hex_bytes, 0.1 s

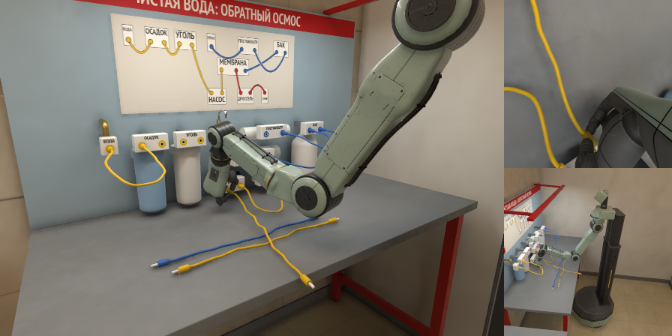R -80 342 1020, 26 54 80, -54 77 -34, 1, tips 23 41 128, 24 68 131, 8 54 76, -13 52 68. Base. Camera 396, 0 24 97, 100 1 0

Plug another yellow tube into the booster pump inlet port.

800800800800800800FF5800800800800800800800800800800800800800800800
